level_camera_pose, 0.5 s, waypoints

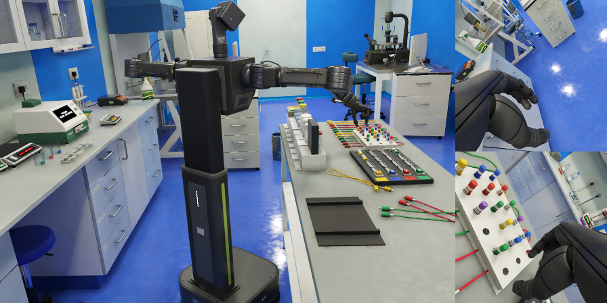R 605 493 1761, 13 98 -17, 95 -7 31, 23, tips 12 15 105, 12 64 105, 5 37 62, -8 34 55, -18 33 49. L -285 409 2262, -1 100 0, 10 0 -99, 36, tips 13 -15 105, 20 -64 105, 6 -64 105, -8 -34 55, -18 -33 50. Base. Camera 614, -2 32 95, 100 6 0
R651623690513598483595493531023t500500500i500500500m500500500r500500500l500500500 L429602816499600500510500401036t500500500i500500500m500500500r500500500l500500500 B500500500

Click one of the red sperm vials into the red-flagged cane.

R664617732535582455579500561023t500501500r500500499l501500501 L429603816500600500510500401036m500499500
